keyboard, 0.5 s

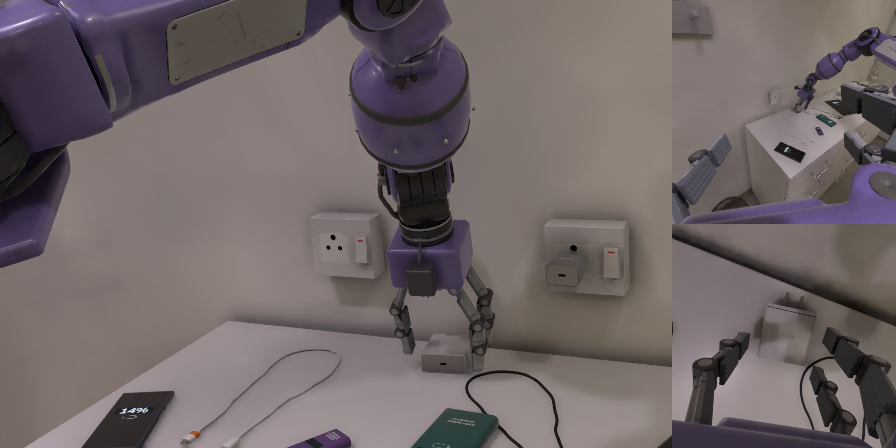R 98 436 1047, 9 97 24, 94 0 -34, 85. L -645 34 887, 91 20 37, 41 -27 -87, 128. Camera 475, -2 25 97, 100 10 0

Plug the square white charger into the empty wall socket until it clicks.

R> f7 w1
